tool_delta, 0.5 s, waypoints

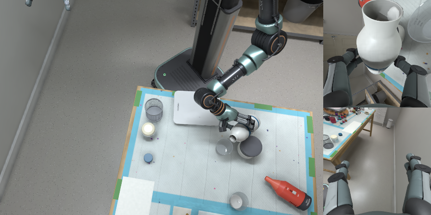R -456 838 781, -7 46 -89, -97 -24 -5, 126, tips 0 -75 146, 12 74 147, -12 74 147. L 341 1045 323, 75 58 -32, -59 80 8, 60, tips 0 40 145, 12 -36 146, -12 -37 147. Camera 1979, 0 93 37, 100 0 0

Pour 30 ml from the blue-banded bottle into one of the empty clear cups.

R500500501500500500500 L500500499502498503486t500474494i500520496m500519496
